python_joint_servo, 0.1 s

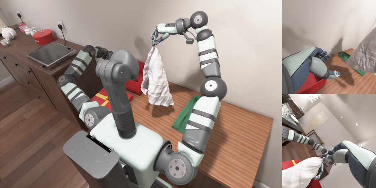R joints 126 5 84 42 -35 -83 -31, 412 103 471, -22 53 -82, -40 72 57, 0, tips 11 38 105, 18 42 105, 4 42 107, -10 38 103. L joints 146 79 55 86 55 -58 -45, 451 336 254, -22 -84 -50, -97 25 0, 51, tips 13 -7 104, 18 -71 105, 4 -71 105, -10 -72 102. Torso joints 582. Base. Camera -204 -329 863, 54 50 -67, 59 -80 -11
right.servo_j([2.193, 0.079, 1.460, 0.731, -0.616, -1.443, -0.533])
right.gripper.move(0.000)
right.move_thumb(0.011, 0.038, 0.105)
right.move_index(0.018, 0.042, 0.105)
right.move_middle(0.004, 0.042, 0.107)
right.move_ring(-0.010, 0.038, 0.103)
left.servo_j([2.554, 1.387, 0.962, 1.503, 0.965, -1.013, -0.791])
left.gripper.move(0.051)
left.move_thumb(0.013, -0.007, 0.104)
left.move_index(0.018, -0.071, 0.105)
left.move_middle(0.004, -0.071, 0.105)
left.move_ring(-0.010, -0.072, 0.102)
torso.move(0.582)
base.move(0.000, 0.000, 0.000)

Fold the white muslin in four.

right.servo_j([2.221, 0.109, 1.407, 0.781, -0.634, -1.382, -0.514])
right.move_thumb(0.018, 0.071, 0.086)
right.move_index(0.016, 0.022, 0.095)
right.move_middle(0.004, 0.029, 0.100)
right.move_ring(-0.010, 0.039, 0.102)
left.servo_j([2.566, 1.412, 0.975, 1.539, 0.971, -0.971, -0.751])
left.gripper.move(0.034)
left.move_thumb(0.013, -0.017, 0.104)
left.move_index(0.018, -0.061, 0.105)
left.move_middle(0.004, -0.061, 0.105)
left.move_ring(-0.010, -0.061, 0.102)
